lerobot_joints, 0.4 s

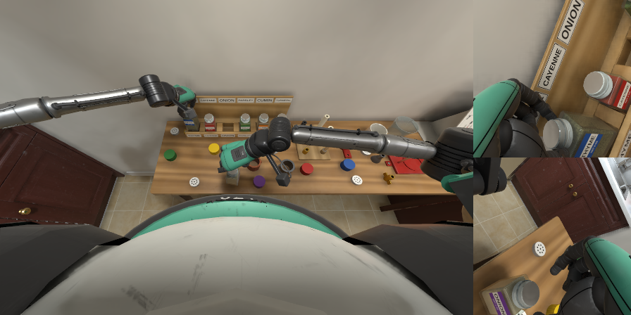R joints 52 46 -87 124 64 -46 -38, 275 13 943, 24 9 -97, -31 95 1, 33, tips 15 14 124, 15 80 125, 6 44 74, -10 40 66, -21 39 60. L joints 70 55 -95 104 36 -47 38, 515 195 950, 14 24 -96, -87 49 0, 20, tips 15 -22 124, 16 -70 126, 7 -45 64, -10 -43 57, -22 -42 52. Torso joints 395. Base. Head 0 63. Camera 69 0 1433, 44 0 -90, 0 -100 0
{"right_j1.pos": 52.4, "right_j2.pos": 46.4, "right_j3.pos": -87.0, "right_j4.pos": 124.4, "right_j5.pos": 63.6, "right_j6.pos": -45.7, "right_j7.pos": -38.3, "right_grip.pos": 35, "right_thumb_x.pos": 14.8, "right_thumb_y.pos": 13.6, "right_thumb_z.pos": 124.3, "right_index_x.pos": 14.9, "right_index_y.pos": 80.2, "right_index_z.pos": 125.2, "right_middle_x.pos": 6.4, "right_middle_y.pos": 43.5, "right_middle_z.pos": 73.8, "right_ring_x.pos": -9.8, "right_ring_y.pos": 40.3, "right_ring_z.pos": 65.8, "right_little_x.pos": -21.5, "right_little_y.pos": 39.0, "right_little_z.pos": 59.5, "left_j1.pos": 70.5, "left_j2.pos": 54.7, "left_j3.pos": -95.3, "left_j4.pos": 104.1, "left_j5.pos": 35.7, "left_j6.pos": -46.9, "left_j7.pos": 37.5, "left_grip.pos": 21, "left_thumb_x.pos": 14.7, "left_thumb_y.pos": -22.3, "left_thumb_z.pos": 124.4, "left_index_x.pos": 16.0, "left_index_y.pos": -70.4, "left_index_z.pos": 125.7, "left_middle_x.pos": 6.8, "left_middle_y.pos": -44.9, "left_middle_z.pos": 63.7, "left_ring_x.pos": -10.1, "left_ring_y.pos": -42.9, "left_ring_z.pos": 56.6, "left_little_x.pos": -22.0, "left_little_y.pos": -41.9, "left_little_z.pos": 51.5, "t1.pos": 395.0, "forward.pos": 0.0, "left.pos": 0.0, "turn_left.pos": 0.0, "pan.pos": -0.1, "tilt.pos": 63.0}

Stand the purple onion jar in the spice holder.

{"right_j1.pos": 50.6, "right_j2.pos": 44.9, "right_j3.pos": -88.3, "right_j4.pos": 120.8, "right_j5.pos": 63.4, "right_j6.pos": -43.6, "right_j7.pos": -40.9, "right_grip.pos": 34, "right_thumb_x.pos": 14.7, "right_thumb_y.pos": 13.7, "right_thumb_z.pos": 124.3, "right_index_x.pos": 14.9, "right_index_y.pos": 80.0, "right_index_z.pos": 125.1, "right_middle_x.pos": 6.4, "right_middle_y.pos": 43.5, "right_middle_z.pos": 73.9, "right_ring_x.pos": -9.9, "right_ring_y.pos": 40.5, "right_ring_z.pos": 65.8, "right_little_x.pos": -21.3, "right_little_y.pos": 39.1, "right_little_z.pos": 60.1, "left_j1.pos": 70.1, "left_j2.pos": 53.9, "left_j3.pos": -95.0, "left_j4.pos": 103.7, "left_j5.pos": 34.6, "left_j6.pos": -48.5, "left_j7.pos": 39.1, "left_grip.pos": 6, "left_thumb_x.pos": 18.1, "left_thumb_y.pos": -49.0, "left_thumb_z.pos": 116.4, "left_index_x.pos": 19.1, "left_index_y.pos": -44.3, "left_index_z.pos": 116.5, "left_middle_x.pos": 6.8, "left_middle_y.pos": -44.9, "left_middle_z.pos": 64.3, "left_ring_x.pos": -10.2, "left_ring_y.pos": -43.0, "left_ring_z.pos": 56.4, "left_little_x.pos": -21.6, "left_little_y.pos": -41.9, "left_little_z.pos": 51.7, "t1.pos": 395.0, "forward.pos": -0.2, "left.pos": 0.0, "turn_left.pos": 0.0, "pan.pos": -0.1, "tilt.pos": 63.0}
